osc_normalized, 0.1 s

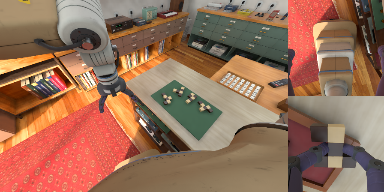R 3 -714 73, 0 1 -100, 62 -79 -1, 16, tips 0 -17 145, 0 15 146. L 346 -26 235, 0 0 -100, 0 -100 0, 126, tips 0 75 146, 0 -74 147. Base. Camera 99 -49 582, 58 -21 -79, -36 -93 -1

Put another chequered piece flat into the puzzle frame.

[-0.131, -0.034, -0.004, -0.003, 0.000, -0.138, 0.98, 0.000, 0.000, 0.000, 0.000, 0.000, 0.000, 0.000, 0.000, 0.000, 0.000, 0.000, 0.000, -1.00, 0.000, 0.000, 0.000, 0.000, 0.000, 0.000, 0.000, 0.000, 0.000]
